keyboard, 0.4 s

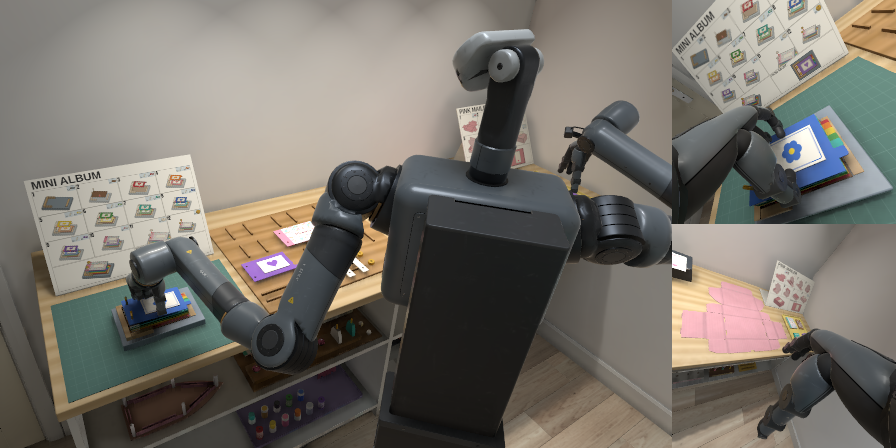R 653 509 1123, 0 100 0, 22 0 98, 96, tips 17 -13 122, 29 106 123, 6 107 125, -18 107 121. L -385 793 869, 3 100 1, 65 -2 -76, 31, tips 18 -14 110, 27 -78 110, 6 -45 64, -14 -43 57. Base. Camera 847, 4 52 85, 100 -7 0

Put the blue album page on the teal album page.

L> f2 z3 thumb -1 7 2 index 0 -7 4 middle 0 -1 0
